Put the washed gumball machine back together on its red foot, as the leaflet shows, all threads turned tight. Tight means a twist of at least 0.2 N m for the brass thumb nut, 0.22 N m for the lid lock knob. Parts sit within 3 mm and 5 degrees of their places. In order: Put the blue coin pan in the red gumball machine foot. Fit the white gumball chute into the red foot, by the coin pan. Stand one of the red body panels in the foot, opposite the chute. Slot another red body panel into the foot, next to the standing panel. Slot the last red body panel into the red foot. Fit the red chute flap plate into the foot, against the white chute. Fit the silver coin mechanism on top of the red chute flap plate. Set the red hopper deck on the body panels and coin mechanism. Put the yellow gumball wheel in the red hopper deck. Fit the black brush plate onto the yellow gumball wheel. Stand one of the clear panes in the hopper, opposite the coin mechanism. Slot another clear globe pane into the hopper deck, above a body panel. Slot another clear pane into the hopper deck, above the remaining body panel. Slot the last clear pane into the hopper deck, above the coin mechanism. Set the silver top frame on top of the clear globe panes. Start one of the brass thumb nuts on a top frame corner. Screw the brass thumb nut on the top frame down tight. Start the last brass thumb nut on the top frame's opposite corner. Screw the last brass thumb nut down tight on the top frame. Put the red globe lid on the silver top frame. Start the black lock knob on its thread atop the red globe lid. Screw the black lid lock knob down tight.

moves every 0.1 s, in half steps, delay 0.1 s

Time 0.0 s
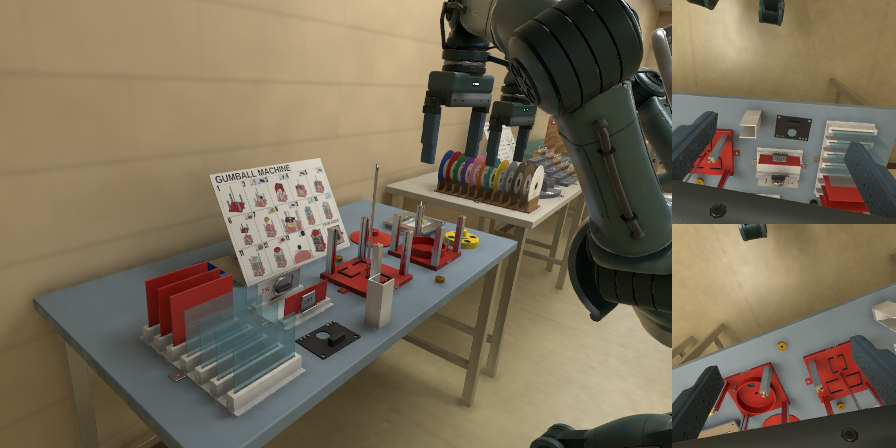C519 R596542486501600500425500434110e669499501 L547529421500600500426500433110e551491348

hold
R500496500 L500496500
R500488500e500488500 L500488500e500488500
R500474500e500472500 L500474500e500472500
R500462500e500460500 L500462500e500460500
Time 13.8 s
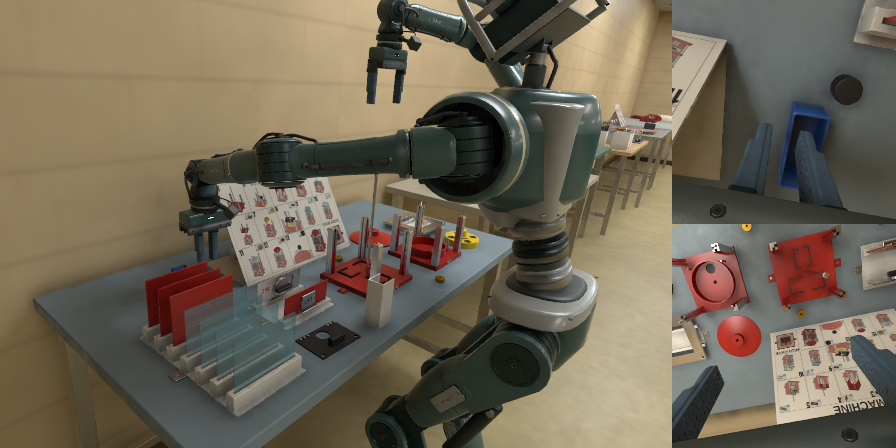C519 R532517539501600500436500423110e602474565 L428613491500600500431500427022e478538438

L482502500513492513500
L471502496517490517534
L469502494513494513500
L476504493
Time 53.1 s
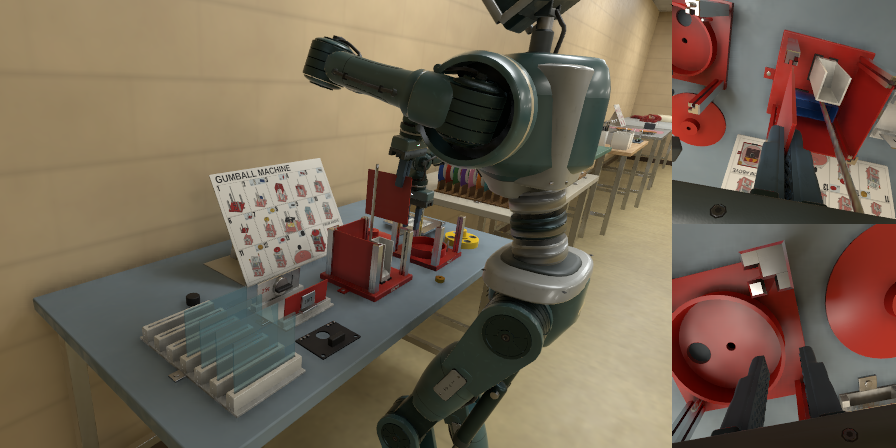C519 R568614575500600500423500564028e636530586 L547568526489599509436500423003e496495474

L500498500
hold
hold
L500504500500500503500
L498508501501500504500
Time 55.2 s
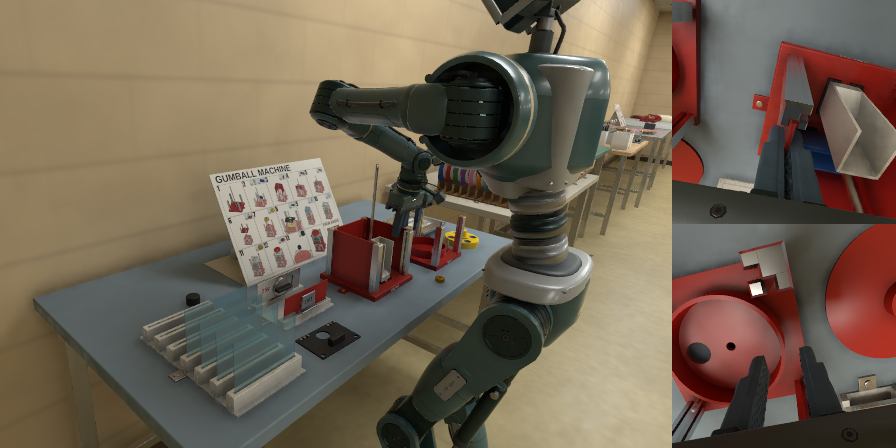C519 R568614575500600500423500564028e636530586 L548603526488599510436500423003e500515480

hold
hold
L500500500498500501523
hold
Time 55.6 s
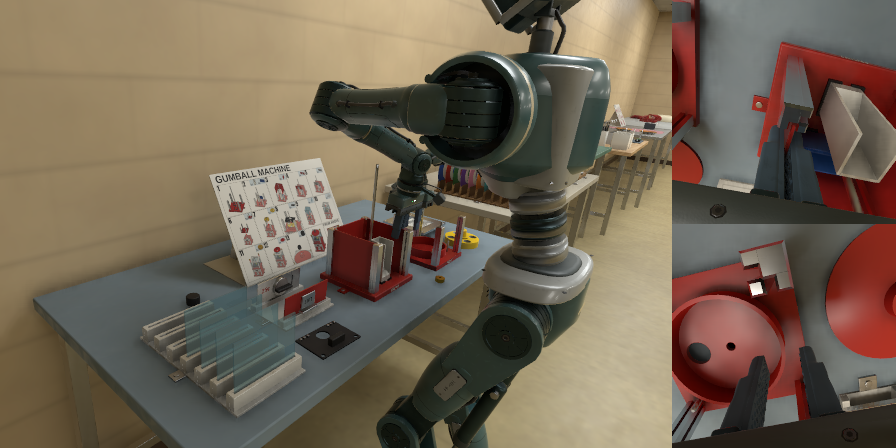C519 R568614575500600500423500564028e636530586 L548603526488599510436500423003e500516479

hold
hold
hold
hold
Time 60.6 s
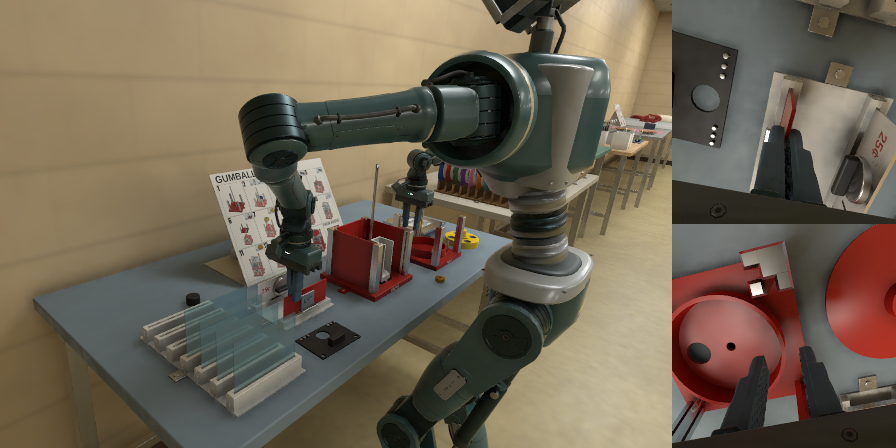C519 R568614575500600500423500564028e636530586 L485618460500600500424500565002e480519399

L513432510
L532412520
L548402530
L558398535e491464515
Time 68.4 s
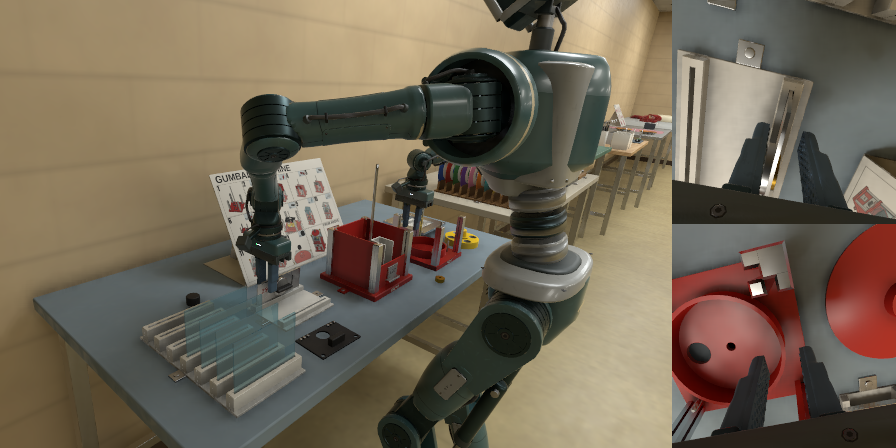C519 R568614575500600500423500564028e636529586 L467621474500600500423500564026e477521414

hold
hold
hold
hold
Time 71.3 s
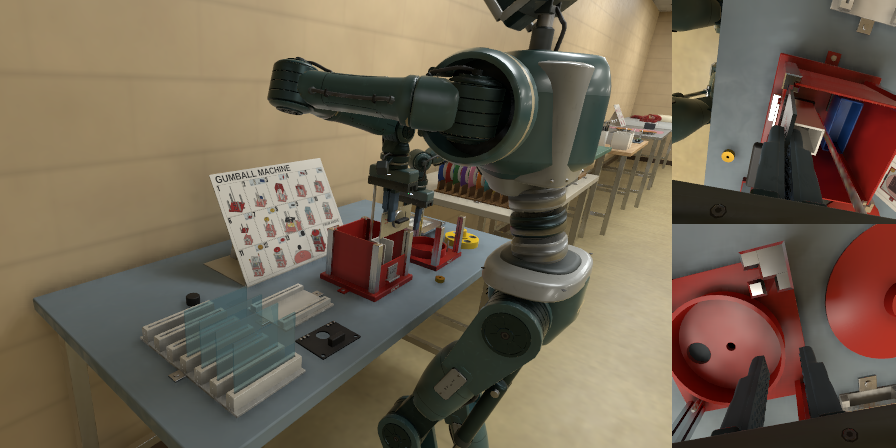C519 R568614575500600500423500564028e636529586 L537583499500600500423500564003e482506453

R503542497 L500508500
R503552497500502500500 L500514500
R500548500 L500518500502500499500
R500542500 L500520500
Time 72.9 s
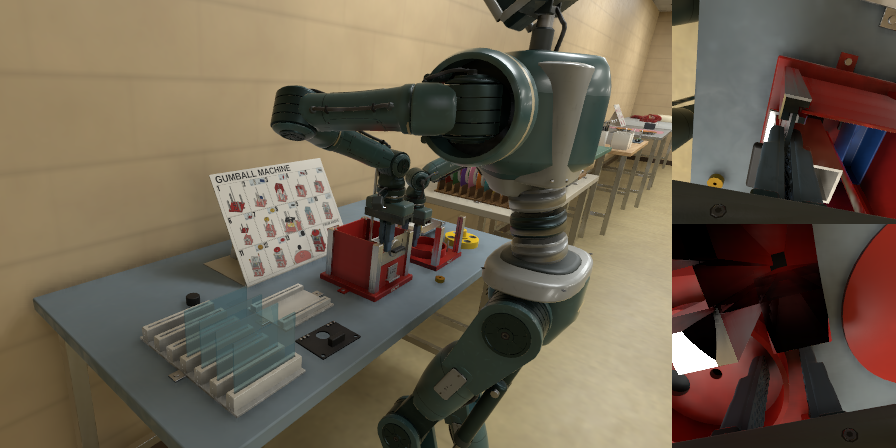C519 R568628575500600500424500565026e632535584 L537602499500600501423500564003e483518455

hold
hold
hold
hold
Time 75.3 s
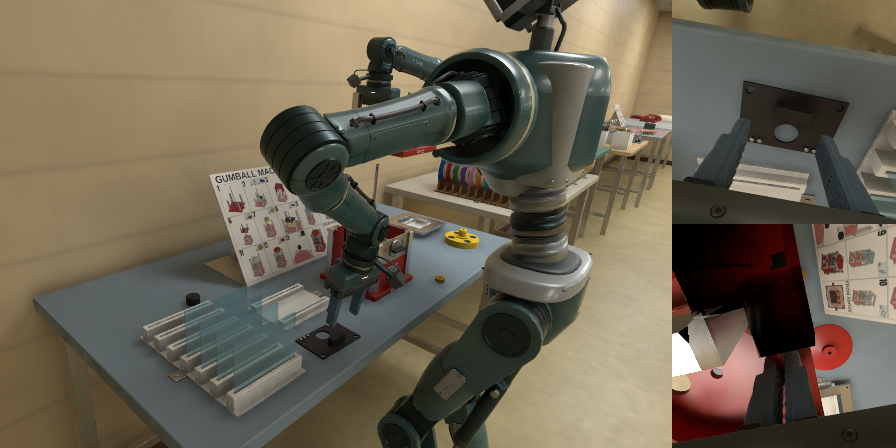C519 R526539540500600501424499564005e591499580 L510618440485598514432500427058e492521376

R457516432 L500502497500500500500
R473532455497498500500
R487528477
R496512493 L500500500
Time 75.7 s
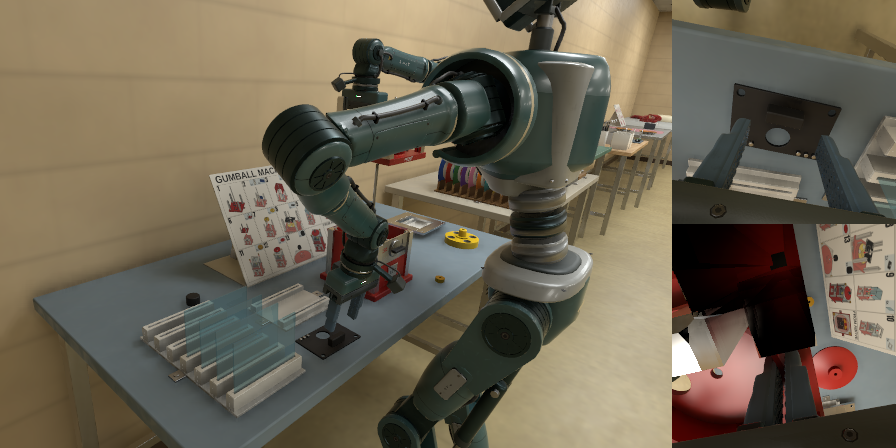C519 R518543527499600501423499564005e578499572 L510618439484598514432500427058e493521375

hold
hold
R501502502496502495500
R503510503494504492500
R503520503
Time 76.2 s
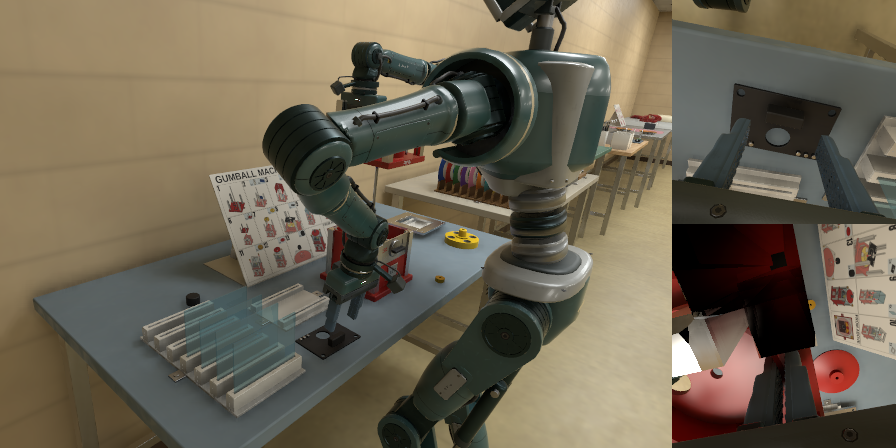C519 R518545527500600500423500564005e577500572 L510618439484598514432500427058e493521375

R501526502
R502524499
R502518499
R502518499
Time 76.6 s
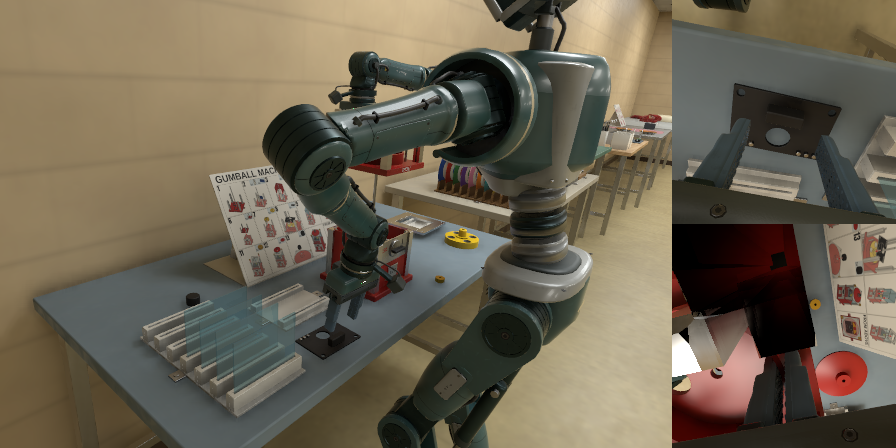C519 R518550527502600499424502565005e577503572 L510618439484598514432500427058e493521375

R500526500
R500542500
R500556500
R502566499
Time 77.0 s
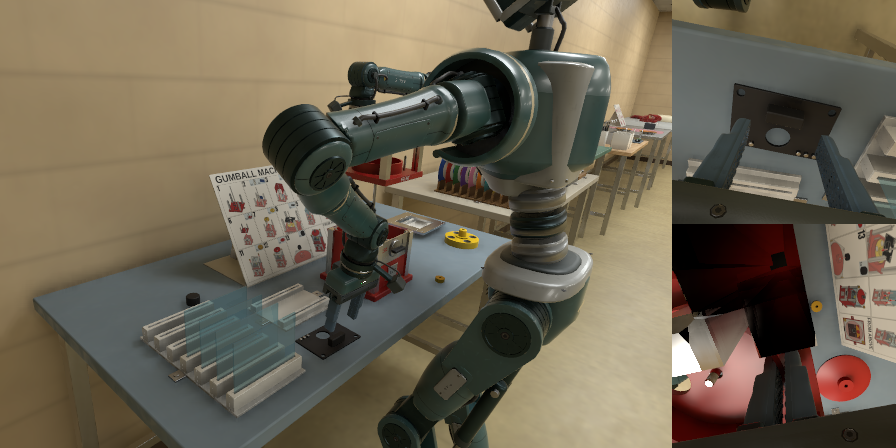C519 R518557527502600499424502565005e578507572 L510618439484598514432500427058e493521375

R500570500
R500572500
R500572500
R500570500
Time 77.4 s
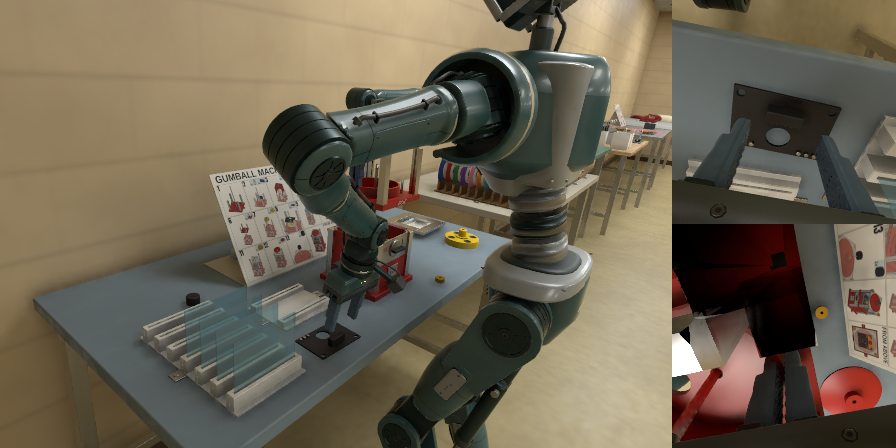C519 R518573527502600498424503565005e578514572 L510618439484598514432500427058e493521375

R500566500
R500558500
R501546502
R501530502
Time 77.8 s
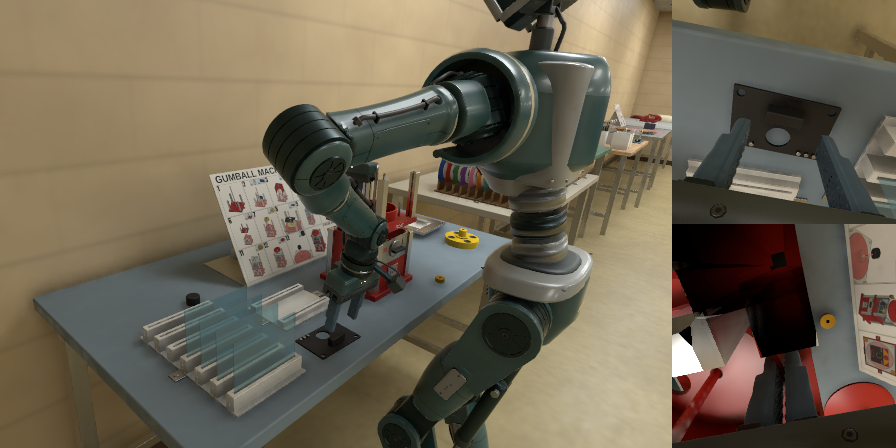C519 R518588527502600499424502565005e578522571 L510618439484598514432500427058e493521375

R500520500
R500514500
R500512500
hold
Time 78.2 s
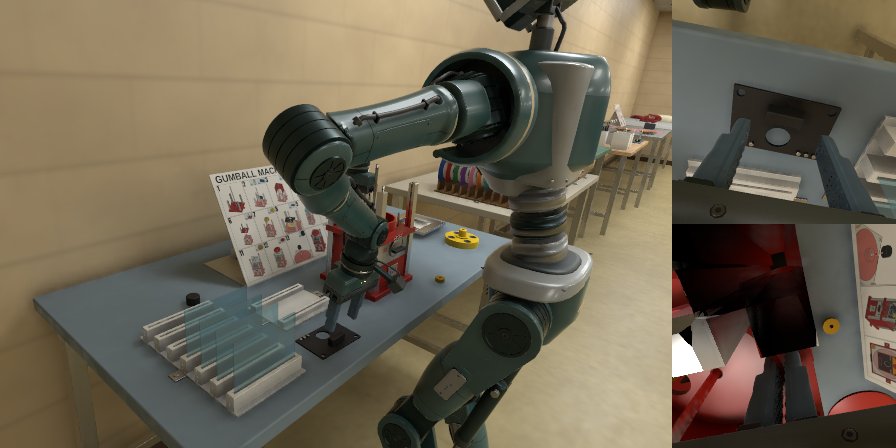C519 R518594527502600498424503565005e578525570 L510618439484598514432500427058e493521375

hold
hold
R500506500500500500523
hold
R500504500
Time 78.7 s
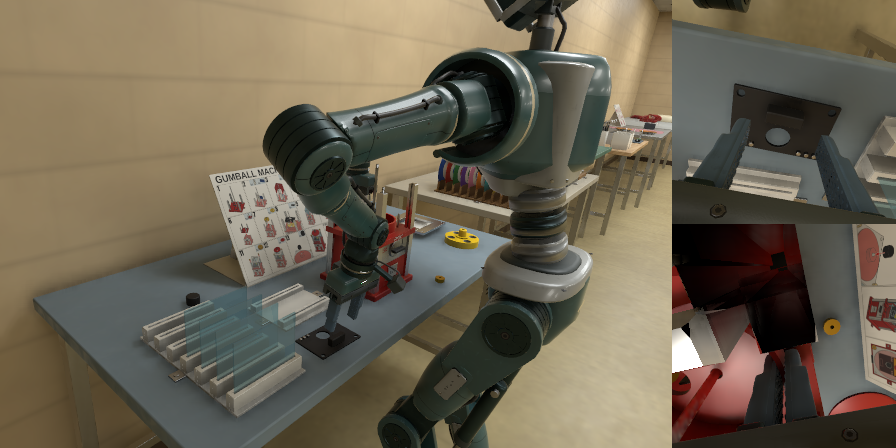C519 R518594527502600499424502565008e578525570 L510618439484598514432500427058e493521375

hold
hold
hold
R500482500
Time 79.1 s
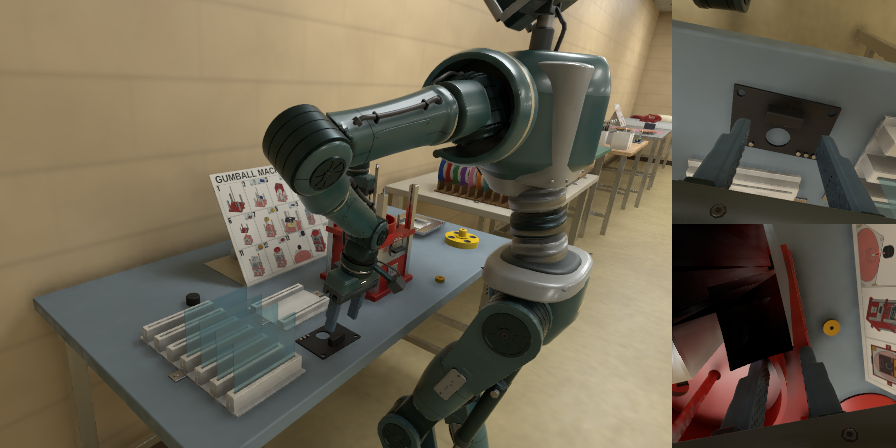C519 R518595527502600498424502565028e578526570 L510618439484598514432500427058e493521375

R502448499
R500412500500500500516
R501390502
R500378500501502502500
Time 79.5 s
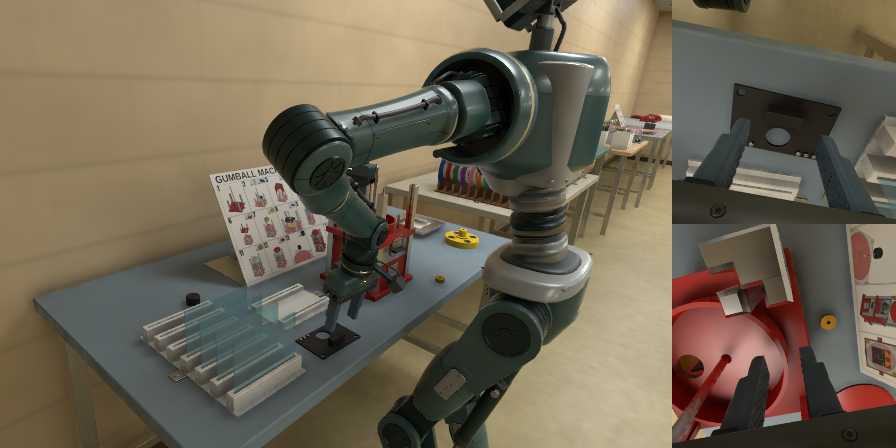C519 R518585527502600498424503565032e578521571 L510618439484598514432500427058e493521375

R500374497500504503500
R509384505499506506500
R529406520498510510500
R553450539497514513500
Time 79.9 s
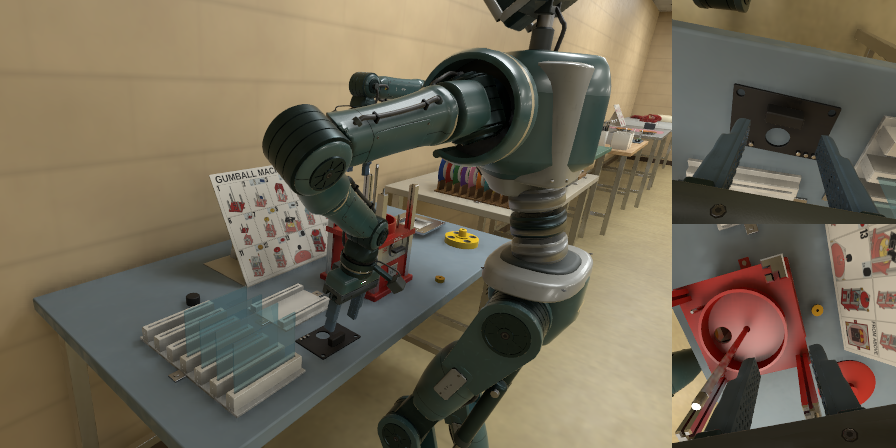C519 R519559527499600498426500567044e579508574 L510618439484598514432500427058e493521375

R577502556496514514500
R589538564496516517500e632522560
R593554566496516517500
R592556564494516515500
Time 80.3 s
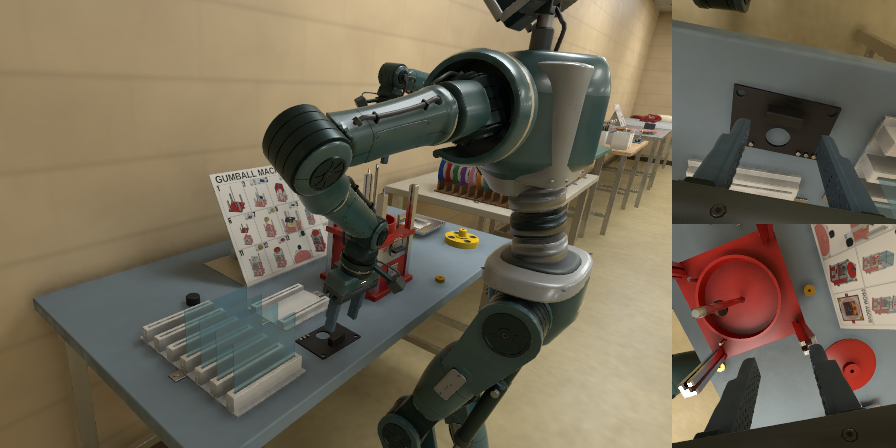C519 R533556538488599497434494575044e600508585 L510618439485598514432500427058e493521375

R592556564493518516500
R590554566492518519500
R592554564492518519500
R592554564491518518500
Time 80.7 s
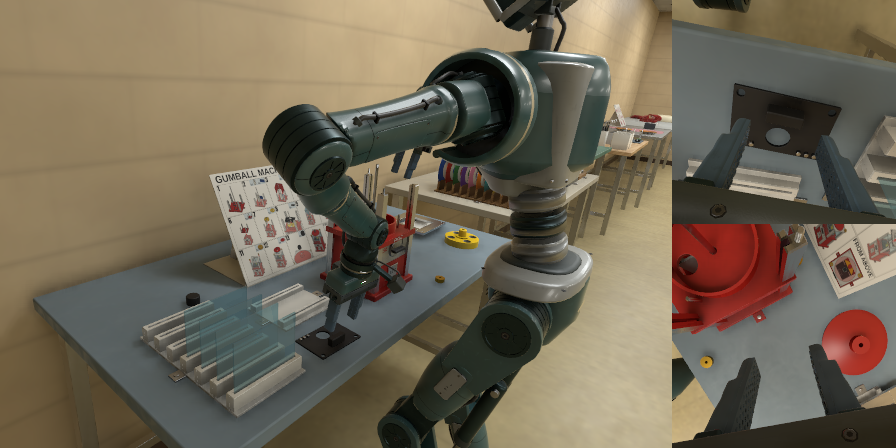C519 R553568552474596494445490583044e634515588 L510618439485598514432500427058e493521375

R590554566491518518500
R590554566490518519500
R592554564490516519500
R593552566488516517500
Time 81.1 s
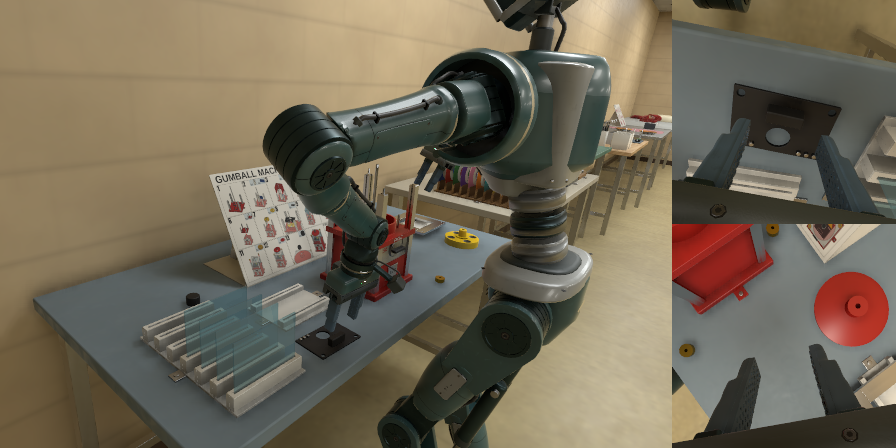C519 R572579565460591492458489590044e667512577 L510618439484598514432500427058e493521375

R591552567488516517500
R590552566488516517500e546478455
R590552566490514516500e535492464
R590552566490512516500e525506474
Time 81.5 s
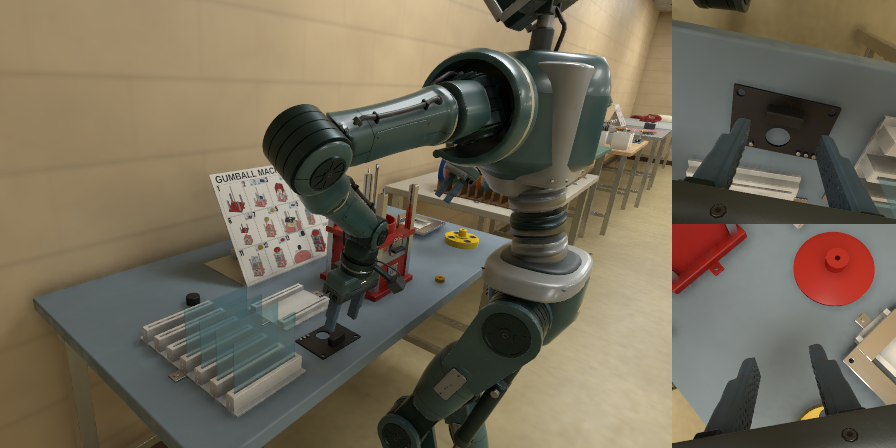C519 R592590579447584490470493595044e682505565 L510618439484598514432500427058e493521375

R592556564490510513500
R585556559490510513500
R573556551492508512500
R554554541495506509500
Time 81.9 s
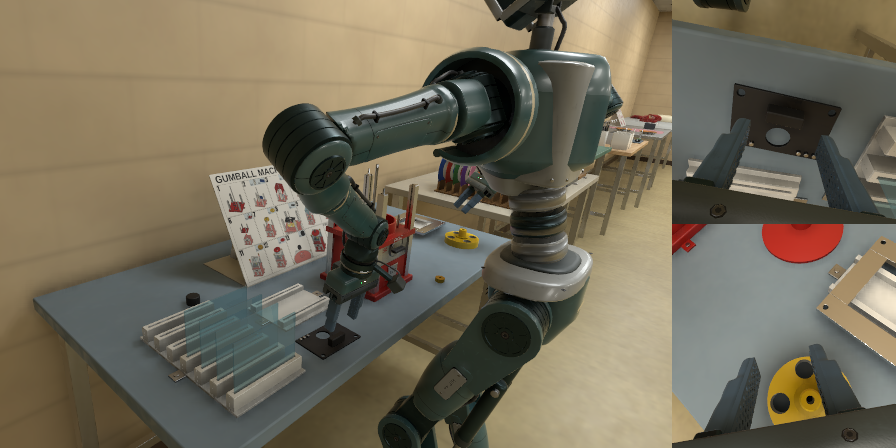C519 R611602593438578488479498598044e685508561 L510618439484598514432500427058e493521375

R536550528
R520538515e474506529
R507518505500500500500e483500517
hold
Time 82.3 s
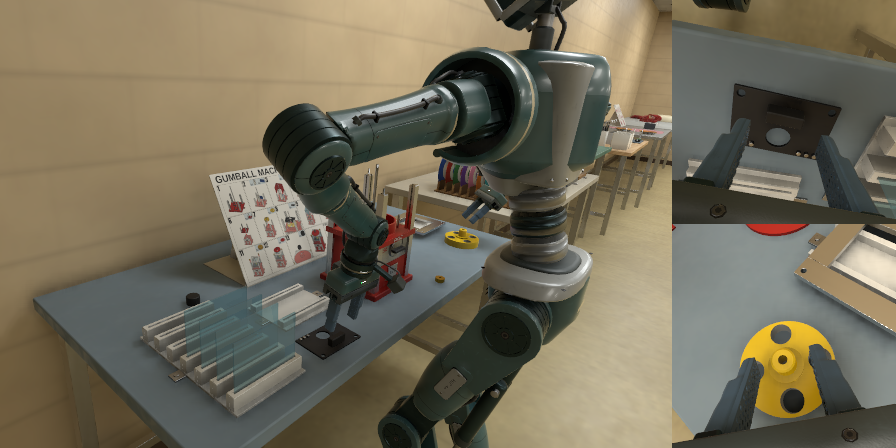C519 R620612599434575488482500598044e680511567 L510618439484598514432500427058e493521375

hold
R500500500
R497508497
R491524492500502500500
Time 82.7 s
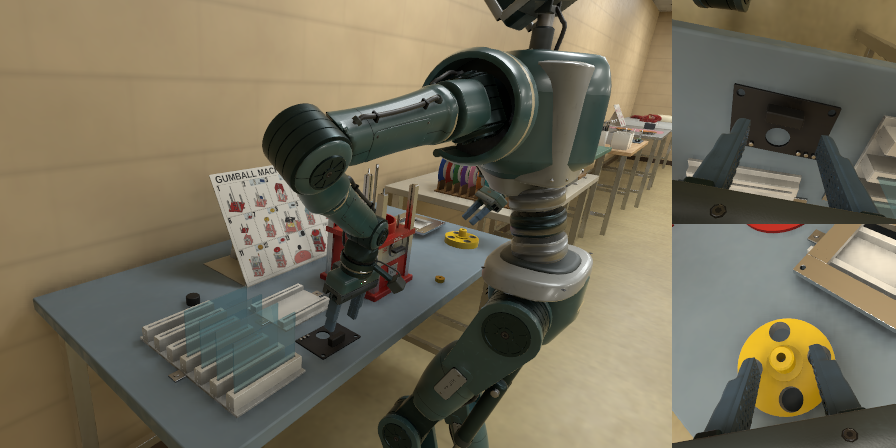C519 R620613599434574488482500598044e679511567 L510618439484598514432500427058e493521375

R484536490
R482542491
R485538494
R487530497e471516519
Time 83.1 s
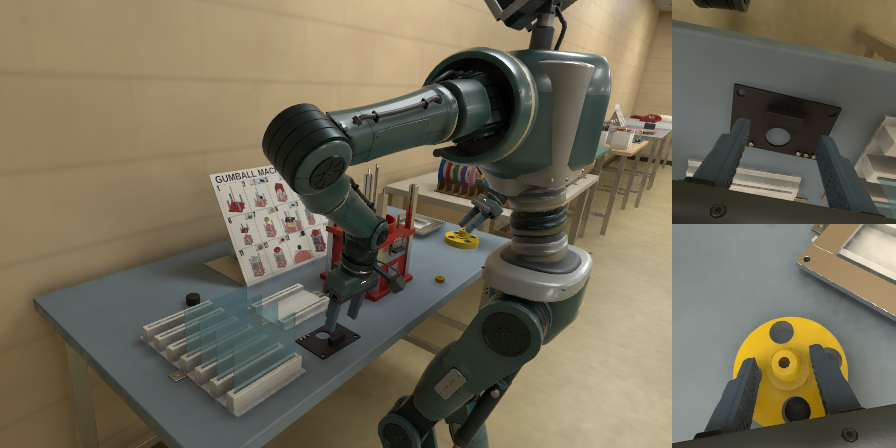C519 R617621597434574489483500599044e674513572 L510618439484598514432500427058e493521375

R493520498e484514508
R497510500e493508501
hold
hold
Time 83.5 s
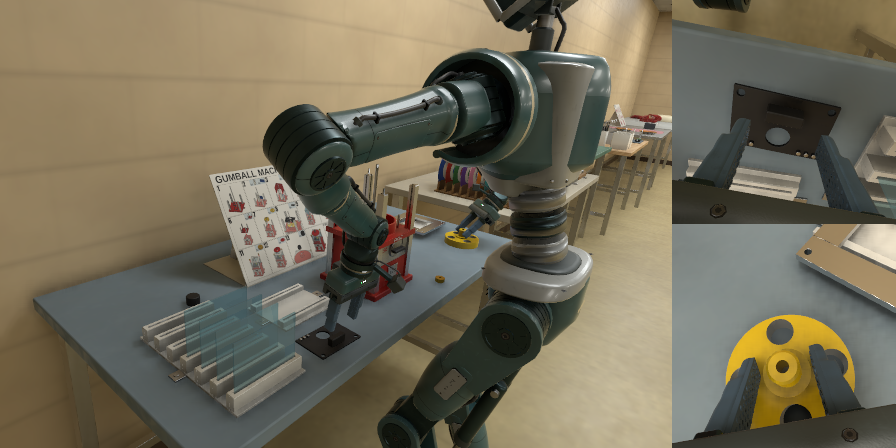C519 R616624597434574489483500599044e670516575 L510618439484598514432500427058e493521375

hold
hold
R500500500500500500460
R500500500500500500460
R500500500500500500461
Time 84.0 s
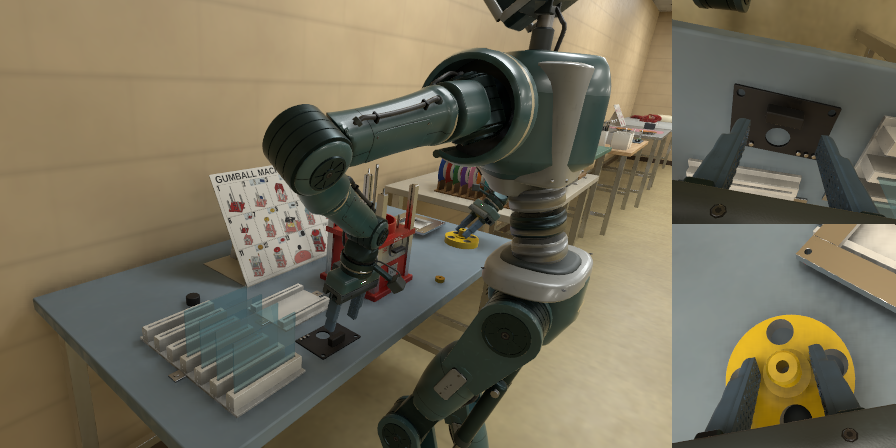C519 R616624597434575489483500599039e670516575 L510618439484598514432500427058e493521375

hold
hold
hold
R499496498
R492476494
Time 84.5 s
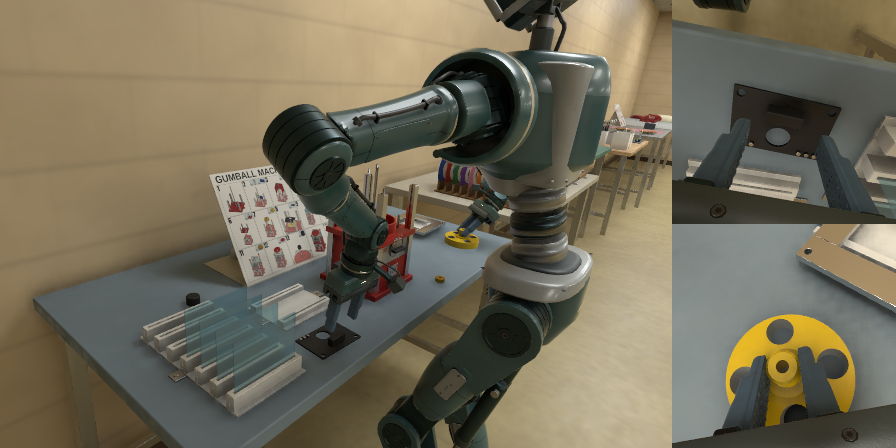C519 R616624597434575489483500599026e670516575 L510618439484598514432500427058e493521375

R483452486500498500500
R466434468500494500500
R449426451502490499500
R436420441500486497500e528470474 Le500500500
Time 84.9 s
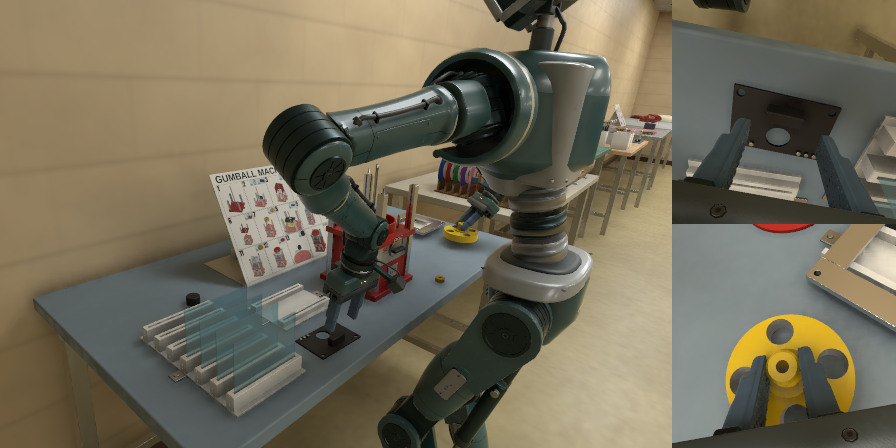C519 R612616593435575487481500598026e676512570 L510618439484598514432500427058e493521375

R431420435500484497500
R427422430499484498500
R426422432500484500500
R427422430499482498500
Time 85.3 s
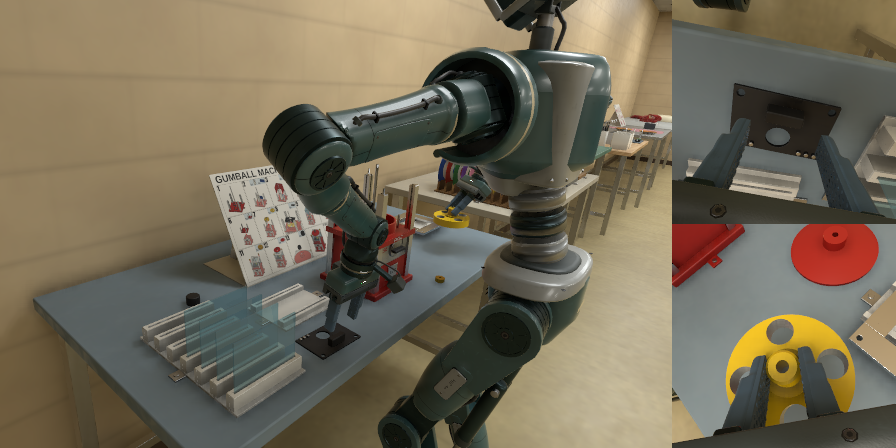C519 R597599580438576481471500596026e681506566 L510618439484598514432500427058e493521375

R428422432499480498500
R426422432500480500500
R426422432500480500500
R427422430500480500500
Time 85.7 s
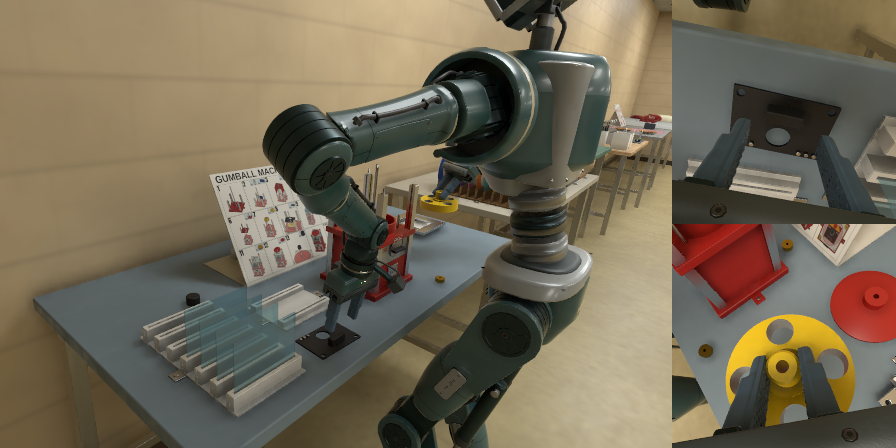C519 R582582565442577473457500590026e679505568 L510618439484598514432500427058e493521375

R427422430500480500500
R427420430498480501500
R426420432498480501500
R426422432498482501500
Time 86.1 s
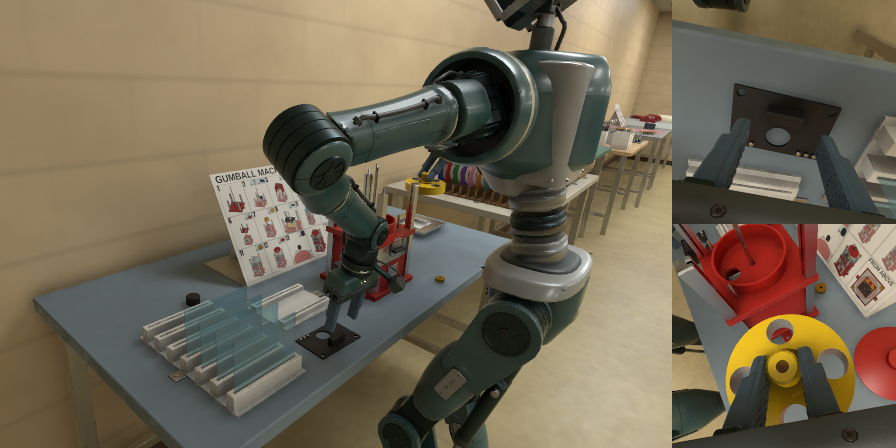C519 R566566551447577464444500583026e669511576 L510618439484598514432500427058e493521375

R427422430498482501500e396514550
R428420432497482503500
R427420433497482503500
R426422432497484503500
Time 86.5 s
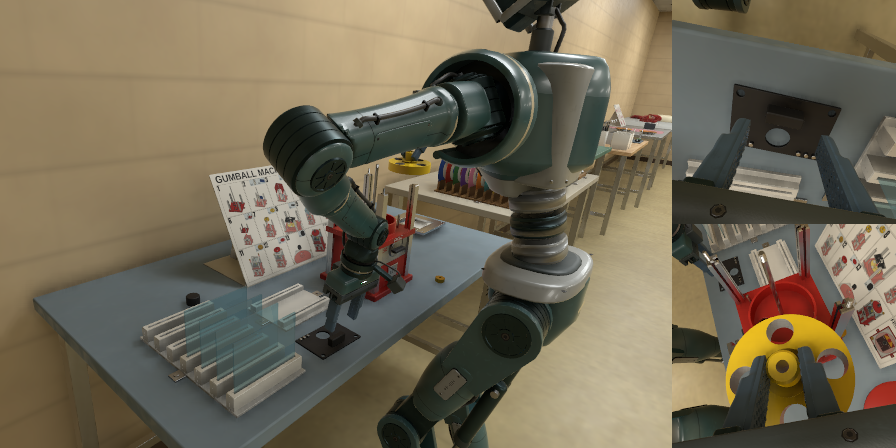C519 R550549536452576457433500574026e647515586 L510618439484598514432500427058e493521375

R424430430498486501500
R427456433500488503500
R436488441500490503500
R458522462497492503500
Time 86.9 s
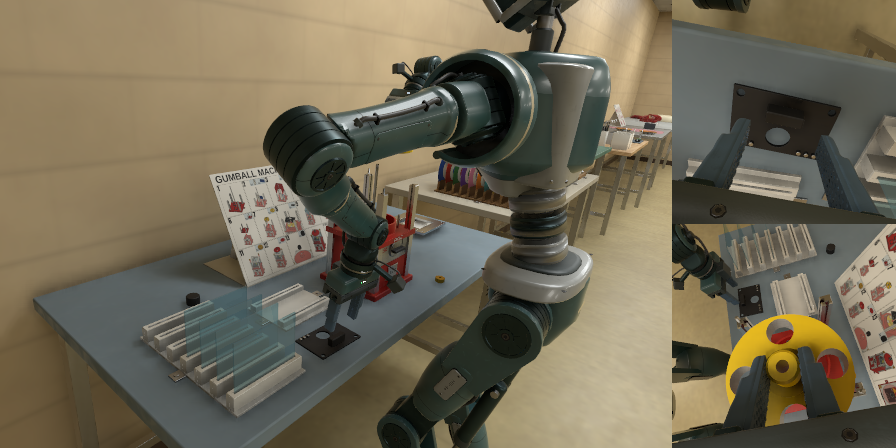C519 R534535522456575451425500567026e619512589 L510618439484598514432500427058e493521375

R482540484
R496532498
hold
R500500500
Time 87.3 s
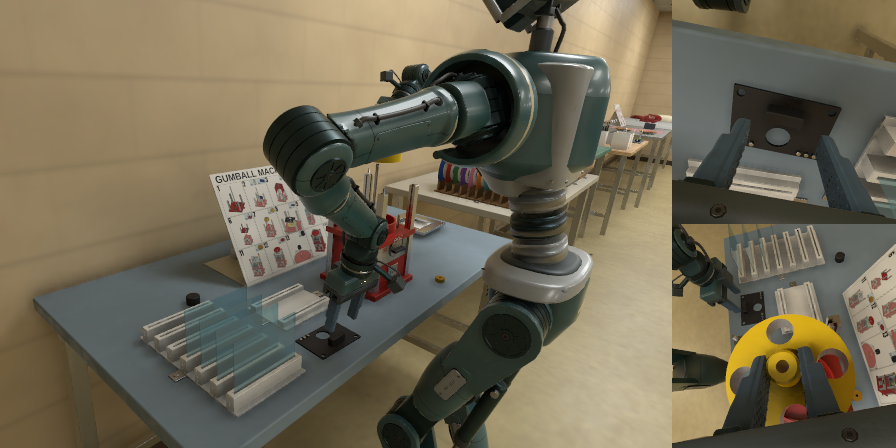C519 R529541516457574448423500564026e612516588 L510618439484598514432500427058e493521375

hold
R500500500 L500502500
R500504497 L497518503
R499508496 L495534504
R497514497 L493544504
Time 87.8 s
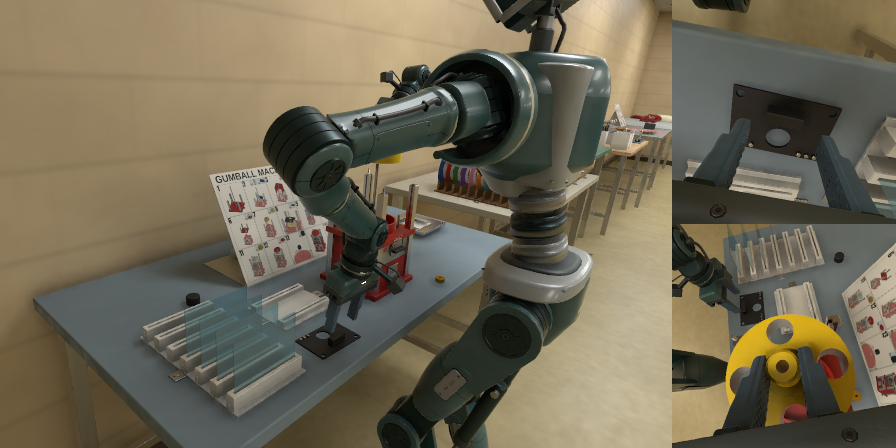C519 R529541516457574449423500564026e612516588 L510620439484598514432500427058e493522376

R499518498e503502500 L494542505
R500520500 L497536503
R501522502 L498526501
R501534502 L498514501
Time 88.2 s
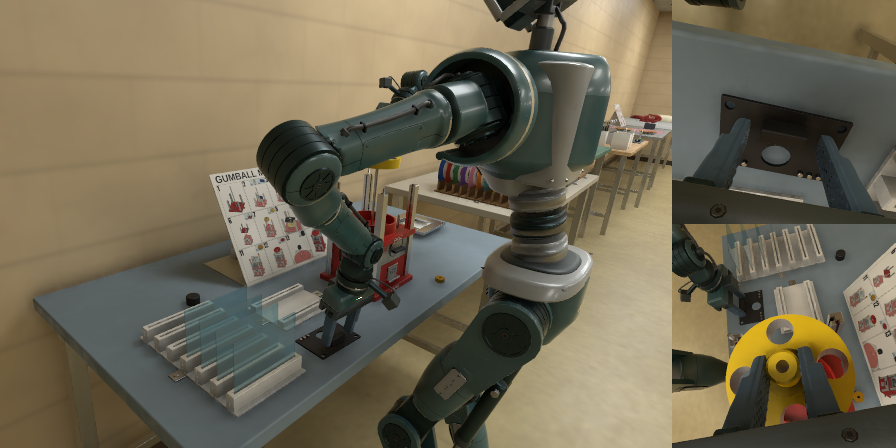C519 R528545516457574449423500564026e612517587 L509628440484598514432500427058e490526381

R500546500 L498504501
R500560500
R500570500
R498574501
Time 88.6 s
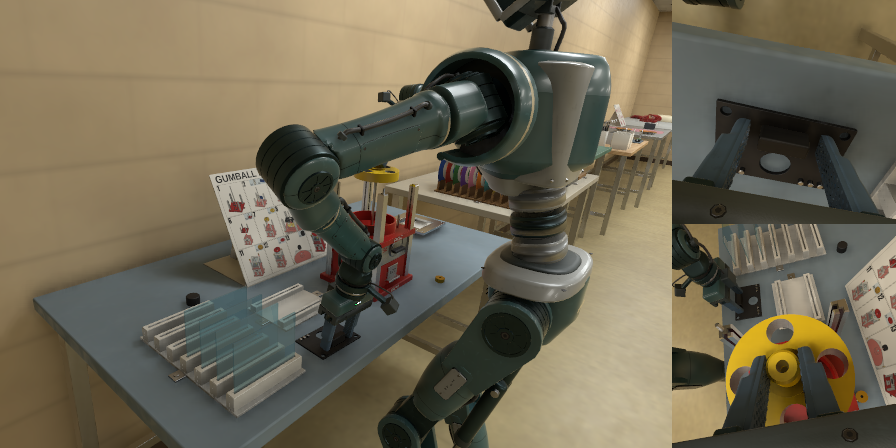C519 R529554516457574448423500564026e613522587 L508630440485598514432500427058e490527382

R500576503
R501572502
R500566500e503524495
R498552501
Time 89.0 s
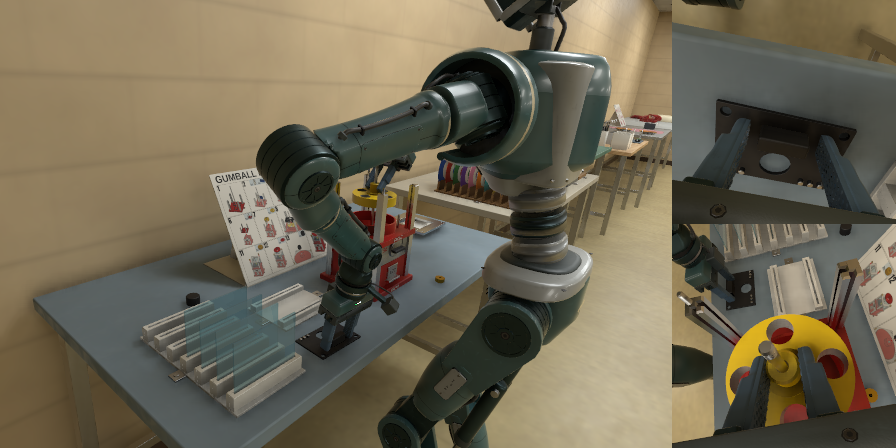C519 R529571516457574448423500564026e615529586 L508630440485598514432500427058e490527382

R500538500
R498526501
R498520501
R498522501
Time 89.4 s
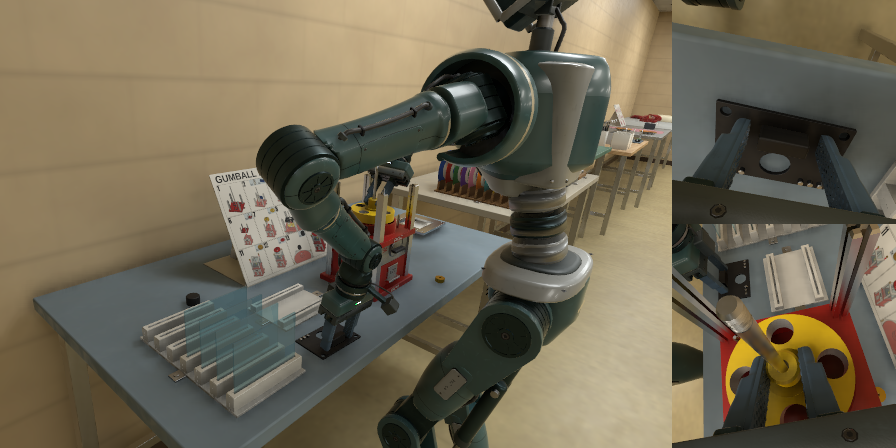C519 R529580516457574448423500564026e615533585 L508630440485598514432500427058e490528381

R498528501
R498528501
R498522501
R498512501
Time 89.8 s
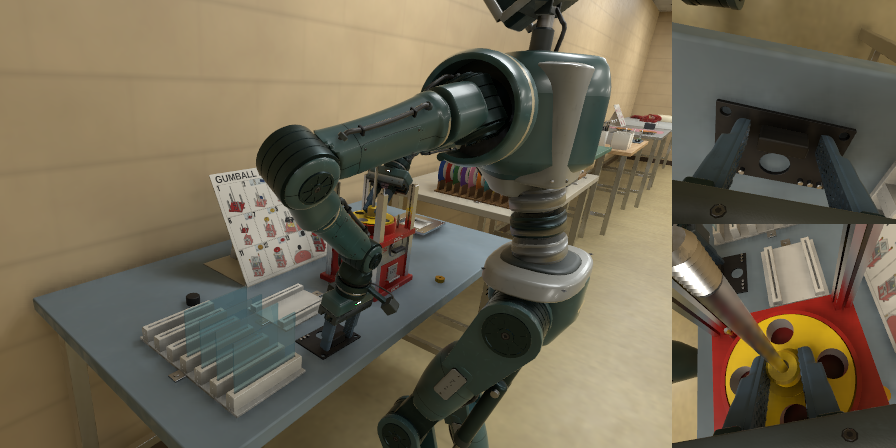C519 R529585515457574448423500564026e615535584 L508630440484598514432500427058e490528381

hold
hold
R498504501500502500519 L500500500500500500460
L500500500500500500460
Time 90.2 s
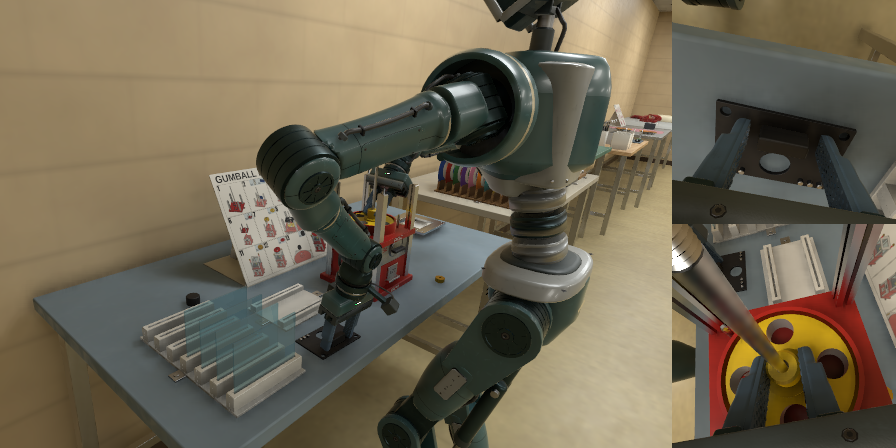C519 R529586516457574448423500564027e615536584 L508630440484598514432500427058e490528381

R502502499 L500500500500500500460
L500500500500500500460
R503502497502498499500 L500500500500500500460
hold
